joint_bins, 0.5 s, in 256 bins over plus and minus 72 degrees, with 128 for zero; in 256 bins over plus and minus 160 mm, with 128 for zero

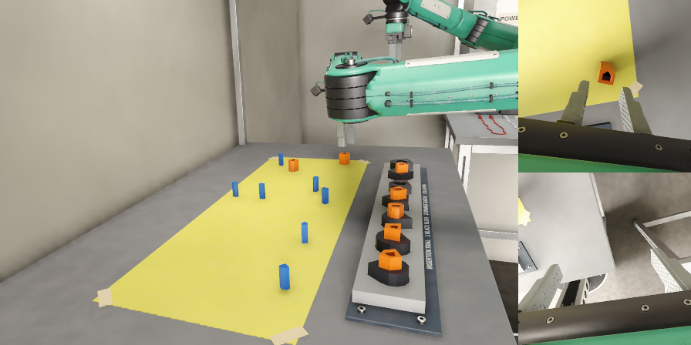R joints 115 65 -88 112 -70 108 -129, 481 -347 266, 0 0 -100, 0 -100 0, 110. L joints 86 6 -83 84 86 -96 60, 570 -83 70, -2 0 -100, -30 -95 0, 38. Torso joints 564. Base. Camera 309 1012 326, 43 -86 -29, -90 -43 -5

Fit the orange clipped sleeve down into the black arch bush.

127 129 128 129 127 127 128 255 126 127 126 125 126 130 125 88 132 128 128 128
